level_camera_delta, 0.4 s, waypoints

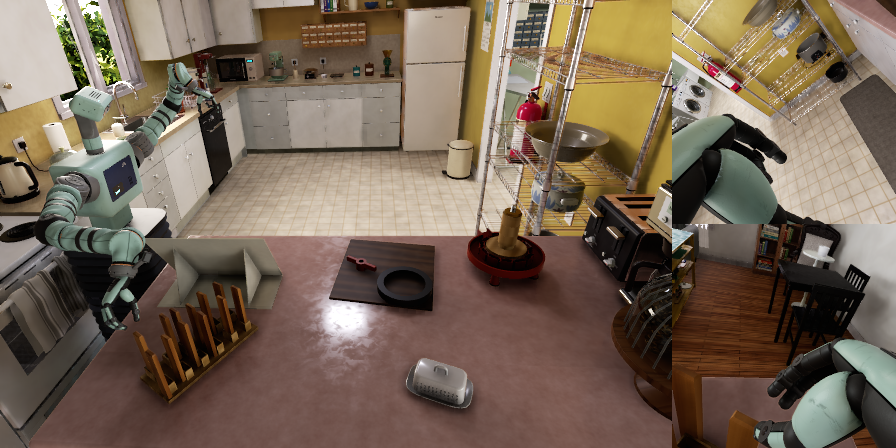R -556 679 740, 40 87 -29, -60 0 -80, 21, tips 13 23 104, 20 56 105, 5 56 105. L -600 424 1814, 0 100 0, -98 0 -20, 39, tips 13 -4 105, 13 -75 105, 5 -36 62. Base. Camera 879, -3 50 87, 100 5 0

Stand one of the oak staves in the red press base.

R515542491499499499501t500500500i500500500m500500500 L500500500500500500500t500500500i500500500m500500500 B500500500
